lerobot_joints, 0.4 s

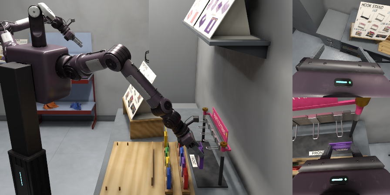R joints 29 113 -96 81 2 -2 140, 198 -832 152, 33 -56 -76, -86 -51 0, 57. L joints 143 58 -121 96 -54 31 97, 586 221 510, 48 -50 -72, -72 -69 0, 110. Torso joints 850. Base. Camera -929 -1208 827, 81 48 -33, 51 -86 0
{"right_j1.pos": 28.8, "right_j2.pos": 113.4, "right_j3.pos": -96.5, "right_j4.pos": 81.5, "right_j5.pos": 1.8, "right_j6.pos": -2.2, "right_j7.pos": 140.5, "right_grip.pos": 52, "left_j1.pos": 143.2, "left_j2.pos": 58.4, "left_j3.pos": -121.5, "left_j4.pos": 96.4, "left_j5.pos": -53.6, "left_j6.pos": 31.5, "left_j7.pos": 96.9, "left_grip.pos": 100, "t1.pos": 849.5, "forward.pos": 0.0, "left.pos": 0.0, "turn_left.pos": 0.0}

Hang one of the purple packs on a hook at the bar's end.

{"right_j1.pos": 29.1, "right_j2.pos": 109.0, "right_j3.pos": -94.8, "right_j4.pos": 73.6, "right_j5.pos": 0.3, "right_j6.pos": 1.1, "right_j7.pos": 139.9, "right_grip.pos": 49, "left_j1.pos": 143.3, "left_j2.pos": 58.4, "left_j3.pos": -121.5, "left_j4.pos": 96.4, "left_j5.pos": -53.6, "left_j6.pos": 31.5, "left_j7.pos": 96.8, "left_grip.pos": 100, "t1.pos": 849.5, "forward.pos": 0.1, "left.pos": 0.1, "turn_left.pos": 0.0}
